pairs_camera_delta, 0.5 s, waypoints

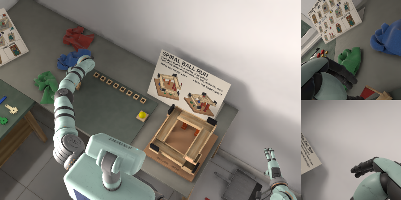R 477 256 1428, 1 -10 99, 3 -99 -10, 81, tips 13 -10 103, 18 89 104, 3 90 105. L -428 -132 1980, 0 49 87, 98 18 -10, 24, tips 12 -21 105, 18 -58 106, 4 -58 105. Base. Camera 2501, 1 -49 -87

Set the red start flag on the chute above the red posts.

R: position x=+0 y=+0 z=+0 thumb thumb_x=+0 thumb_y=+0 thumb_z=+0 index index_x=+0 index_y=+0 index_z=+0 middle middle_x=+0 middle_y=+0 middle_z=+0 | L: position x=+1 y=+13 z=+21 rotation rx=-0.1 ry=+0.0 rz=+0.0 grip=-23 thumb thumb_x=+1 thumb_y=-12 thumb_z=+0 index index_x=+0 index_y=+15 index_z=+0 middle middle_x=-1 middle_y=+11 middle_z=+0 | base forward=+0 left=+0 turn_left=+0.0
